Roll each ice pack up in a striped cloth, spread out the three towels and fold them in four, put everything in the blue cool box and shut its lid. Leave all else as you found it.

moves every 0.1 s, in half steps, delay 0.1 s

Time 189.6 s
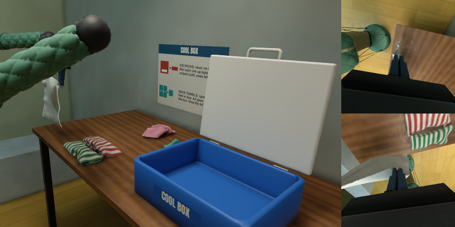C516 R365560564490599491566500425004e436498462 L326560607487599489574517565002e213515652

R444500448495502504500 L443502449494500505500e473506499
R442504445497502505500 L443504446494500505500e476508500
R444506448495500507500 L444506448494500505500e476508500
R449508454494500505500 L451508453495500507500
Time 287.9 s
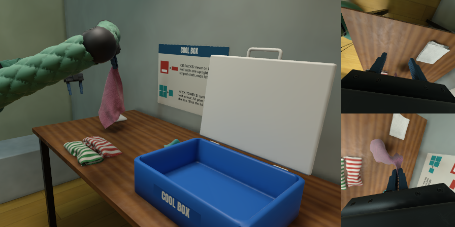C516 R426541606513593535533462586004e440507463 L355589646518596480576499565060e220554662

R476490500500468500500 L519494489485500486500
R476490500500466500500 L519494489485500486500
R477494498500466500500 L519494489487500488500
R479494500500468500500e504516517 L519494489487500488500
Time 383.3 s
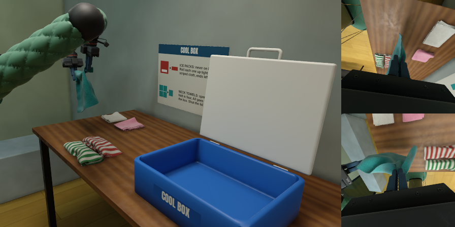C516 R389543598480597516570525433005e430489465 L358564633519594472577504564004e227544661

R444512493497496500500 L432476504510498518500
R442514492496496501500e491494532 L429474501512498516500
R440514489 L428476499512500516500
R440514489496496501500 L429476498510500518500
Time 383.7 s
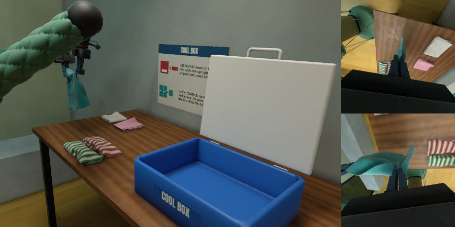C516 R377547597480597513571524434005e428487468 L343559634508598479575508565004e219538659

R439514487 L428476496510500518500
R439516487496496501500 L431476494510500518500e474482494
R440516486 L431478494510500518500e468464488
R449514486498498501500 L442480492509500513500e471456485
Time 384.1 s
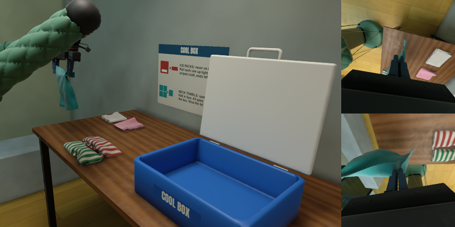C516 R364550594479597509573522435005e426485472 L328555634496599487574512566004e211534658

R464508489498498501500 L459482493506500510500e484472490
R481504493 L479490494e496486495
L495496497e506500500
hold
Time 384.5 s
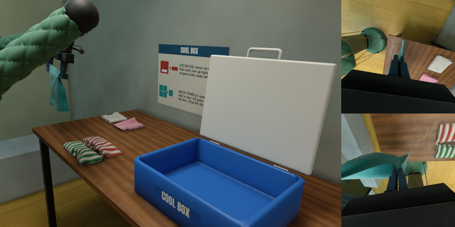C516 R357553593479597508573522436005e424484475 L321553633490599490573514566004e205527655

hold
hold
hold
L500496494
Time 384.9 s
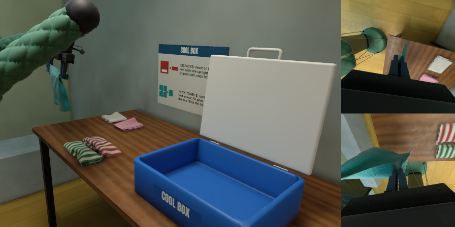C516 R358553593478597508573522436005e424484475 L321553633490599490573514566004e205527655

R502496496 L502496493
hold
R502498496
L502498496
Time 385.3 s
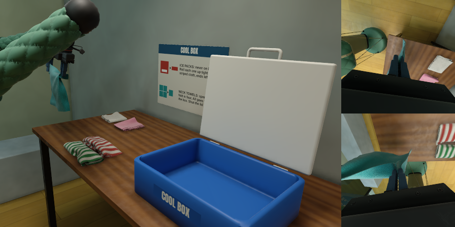C516 R358552593478597508573522436005e424484475 L321553633490599490573514566004e205527655

hold
hold
hold
hold
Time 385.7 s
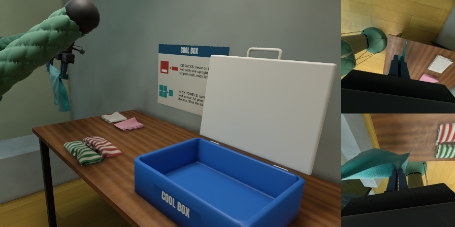C516 R358553593478597508573522436005e424484475 L321553633490599490573514566004e205527655

hold
hold
hold
hold
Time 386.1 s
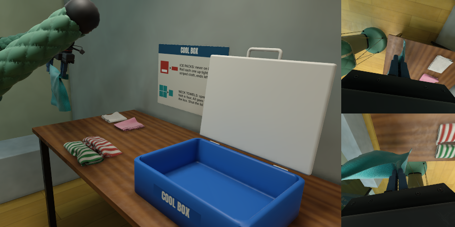C516 R358553593478597508573522436005e424484475 L321553633490599490573514566004e205527655

hold
hold
hold
hold
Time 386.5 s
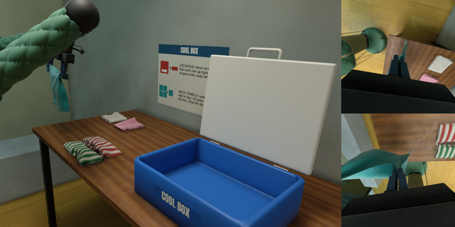C516 R358553593478597508573522436005e424484475 L321553633490599490573514566004e205527655

hold
hold
hold
hold
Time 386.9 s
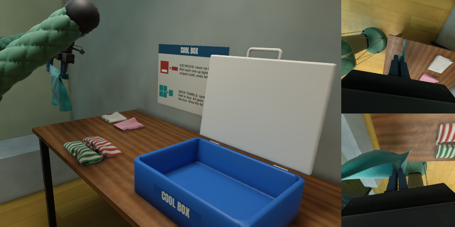C516 R358553593478597508573522436005e424484475 L321553633490599490573514566004e205527655

hold
hold
hold
hold
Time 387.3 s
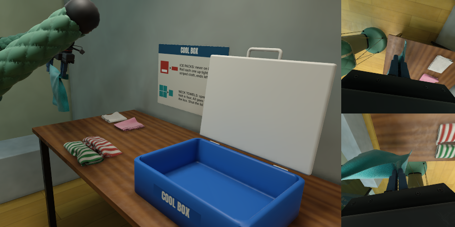C516 R358553593478597508573522436005e424484475 L321553633490599490573514566004e205527655

hold
hold
hold
hold
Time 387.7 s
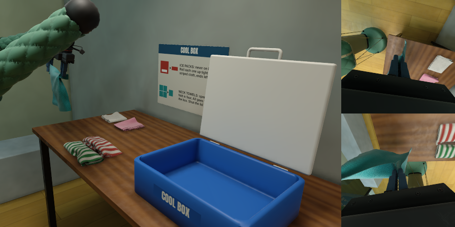C516 R358553593478597508573522436005e424484475 L321553633490599490573514566004e205527655

hold
hold
hold
hold
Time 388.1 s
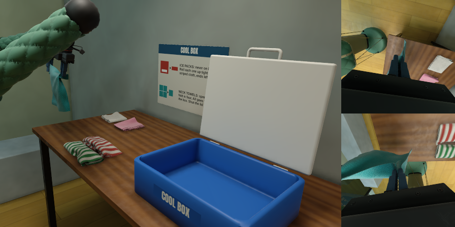C516 R358553593478597508573522436005e424484475 L321553633490599490573514566004e205527655

hold
hold
hold
hold
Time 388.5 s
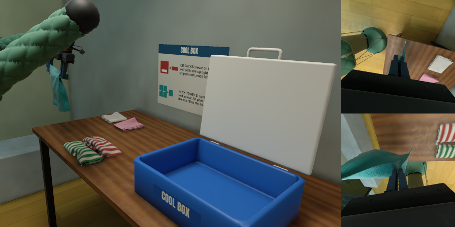C516 R358553593478597508573522436005e424484475 L321553633490599490573514566004e205527655

hold
hold
hold
hold
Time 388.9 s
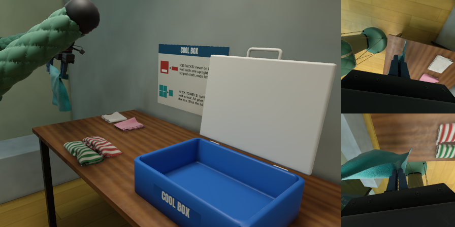C516 R358553593478597508573522436005e424484475 L321553633490599490573514566004e205527655

hold
hold
hold
hold
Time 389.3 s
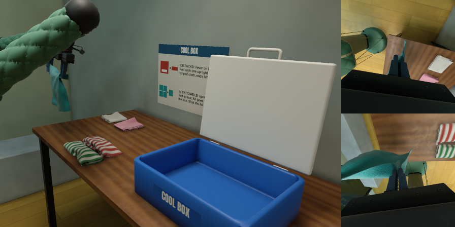C516 R358553593478597508573522436005e424484475 L321553633490599490573514566004e205527655

hold
hold
hold
R490500485 L488498486
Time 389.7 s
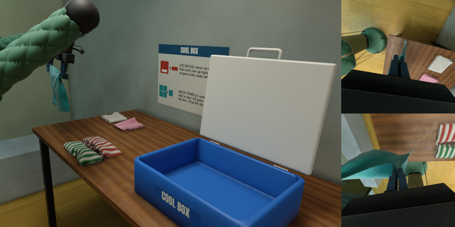C516 R358553593478597508573522436005e424484475 L321553633490599490573514566004e205527655

R475504471 L473502475500500503500
R458508457498500501500e499496498 L456508461497500505500
R448512450497500503500e499496498 L447514454494500505500
R446518446495500504500e502500499 L444518451494500505500
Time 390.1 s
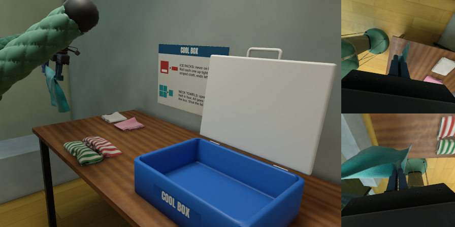C516 R352554587478597508573522436005e424483473 L315554627488599489573517566004e201528655

R447522445e503504500 L447522451495500507500
R449524447497498505500e501504502 L447524451495500507500
R449526447497498505500 L447526448495500507500
R444530445495500504500 L443530446495500507500
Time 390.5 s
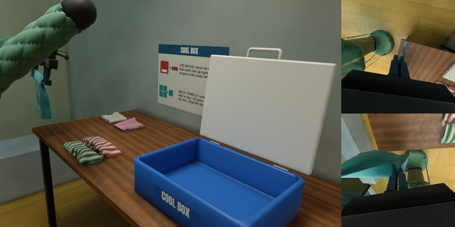C516 R340560576475597505573522435005e423481471 L303560618484598486572522566004e193531654

R440534443497500503500 L440534443494500505500e462518493
R446540449498500504500 L446538449494500505500
R458544457497500505500 L456540459494500505500
R478552474495500504500 L478550474495500507500
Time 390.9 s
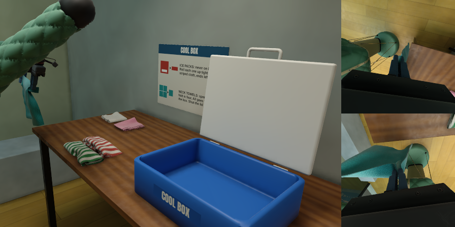C516 R328568566473596503572523435005e422480471 L291568607480596482571527565003e184534652

R492558488495500504500 L492558488495500507500
R499568496497500505500e511528538 L499568496494500505500
R500576497497500505500 L499574496495500504500e505532506
R498578494497500503500 L499578496497500505500e505530509
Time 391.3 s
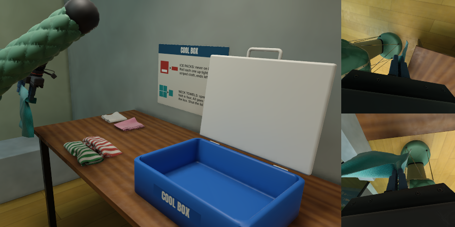C516 R326582564470595500571523434005e424484477 L289582605476595478570532564003e182541653

R498578494497500503500 L499578496497500505500e511534509
R499574496 L499574496495500504500e512536508
R502570499497500503500 L500568497495500504500e509534508
R506564500 L504564502e512530508
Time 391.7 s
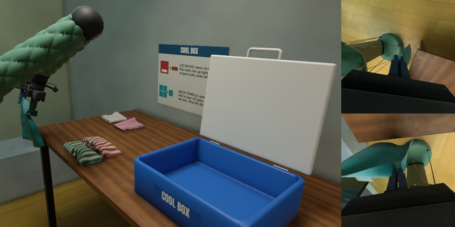C516 R326598563468595498571523434005e425490485 L289599605473593475569537562003e183547654

R510560505498500501500 L510560505498500501500e515528508
R513556509 L513556509498500501500
R519554513500500503500 L517552514498500501500
R522544516 L520542517498500501500
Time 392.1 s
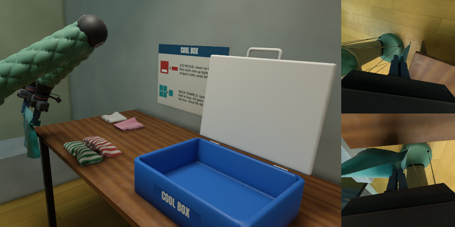C516 R328612565466594497571523433005e427496492 L291612607471592474568539562003e186553656

R523538517 L522538516498500504500
R524530519500500500500 L525530520
R527526522498500501500 L527526522498500501500
R531524523 L531522526e536508508
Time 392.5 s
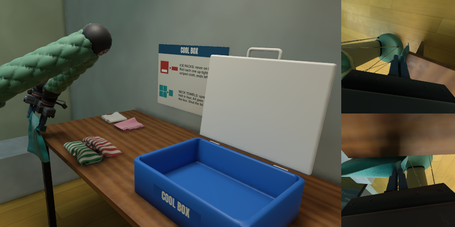C516 R333620570465594496571524433005e430503496 L296620611469591472567542561003e191557657

R535520528 L535520528498500501500e538506510
R536518530498500501500 L536516530e545506509
R536514530 L536514530498500501500
R536508532 L536508530
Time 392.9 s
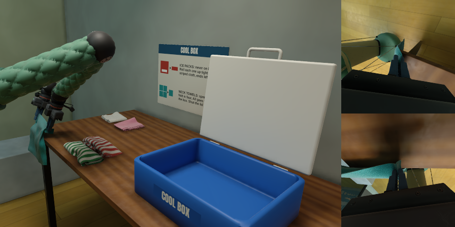C516 R341625576464593495570523433005e433509497 L303625618468590471567543560003e197558659

R533506529 L533506529
R535502531 L535500531
R536502530 L536500530
R536502530 L537502531e542502506
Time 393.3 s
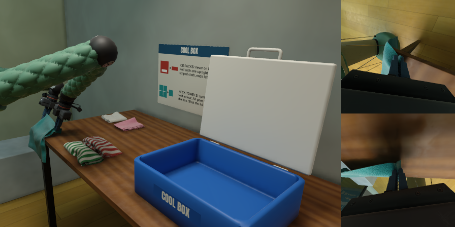C516 R348626583464593495570523433005e435514497 L310626625468590470567544560003e204559660

R537500531 L537502531e546498505
R537500531e504522510 L537500531
R537500531e503520513 L537498531
R536500532e503520516 L537498531
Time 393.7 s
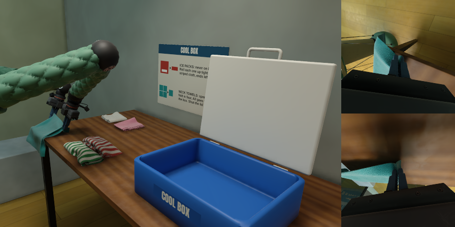C516 R356627590464593495570523433005e436517497 L319627632468590470567544560003e211558661

R537502531 L537500531
R537500531 L539498533
R536500530 L537500531
R536500530 L536500530
